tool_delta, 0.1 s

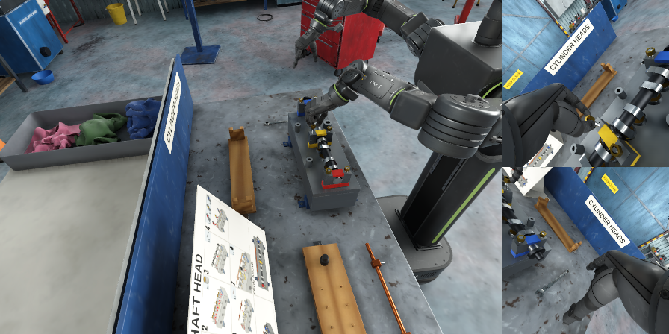R 164 521 1023, 0 100 0, -93 0 -36, 57, tips 13 -9 104, 13 85 105, 5 36 62, -8 34 55, -18 33 50. L 150 560 690, -5 100 1, 98 5 -17, 2, tips 12 -29 104, 13 -49 105, 6 -38 53, -8 -36 47, -18 -35 43. Base. Camera 773, -6 73 68, 100 9 0

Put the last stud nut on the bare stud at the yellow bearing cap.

R500500500t500500500i500501499m500500500l500500500 L500499502500500500498t502485495i502514495r500500500l500501501 B500500500
